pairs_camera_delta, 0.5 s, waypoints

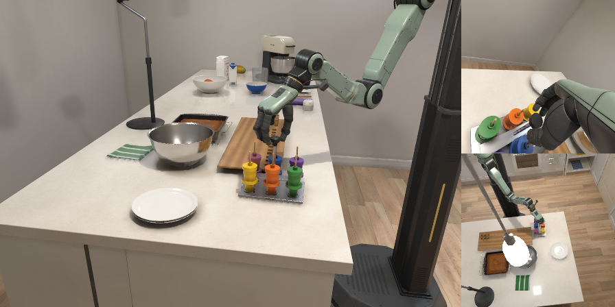R 142 -51 1165, -1 92 38, -90 16 -40, 39, tips 19 27 149, 31 85 150, 8 85 149, -14 49 80. Base. Camera 588, 0 -92 -38

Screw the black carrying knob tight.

position x=+0 y=+1 z=+0 rotation rx=-0.1 ry=-39.1 rz=-16.4 grip=-1 thumb thumb_x=+0 thumb_y=+0 thumb_z=+0 index index_x=+0 index_y=+0 index_z=+0 middle middle_x=+0 middle_y=+0 middle_z=+0 ring ring_x=+0 ring_y=+0 ring_z=+0 | base forward=+0 left=+0 turn_left=+0.0
